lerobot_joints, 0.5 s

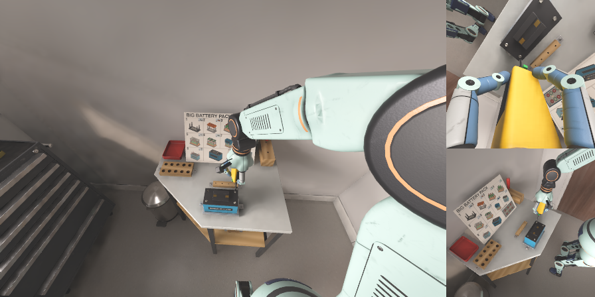R joints -25 12 113 -3 49 15, 389 180 236, 1 1 -100, 98 21 2, 40, tips 0 -26 145, 29 11 146, -23 15 146. Torso joints 308. Base. Camera 50 216 741, 69 5 -72, 7 -100 0
{"j1.pos": -25.0, "j2.pos": 12.5, "j3.pos": 112.9, "j4.pos": -3.1, "j5.pos": 48.9, "j6.pos": 15.0, "grip.pos": 28, "thumb_x.pos": 0.0, "thumb_y.pos": -26.0, "thumb_z.pos": 145.2, "index_x.pos": 29.1, "index_y.pos": 11.4, "index_z.pos": 145.5, "middle_x.pos": -22.5, "middle_y.pos": 14.5, "middle_z.pos": 145.5, "t1.pos": 307.7, "forward.pos": 0.0, "left.pos": 0.0, "turn_left.pos": 0.0}

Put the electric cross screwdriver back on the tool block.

{"j1.pos": -22.1, "j2.pos": 12.0, "j3.pos": 107.7, "j4.pos": -2.5, "j5.pos": 54.3, "j6.pos": 12.8, "grip.pos": 18, "thumb_x.pos": 0.0, "thumb_y.pos": -6.2, "thumb_z.pos": 136.6, "index_x.pos": -0.9, "index_y.pos": -2.1, "index_z.pos": 131.0, "middle_x.pos": 4.5, "middle_y.pos": -0.4, "middle_z.pos": 129.6, "t1.pos": 307.8, "forward.pos": 0.1, "left.pos": 0.0, "turn_left.pos": 0.0}
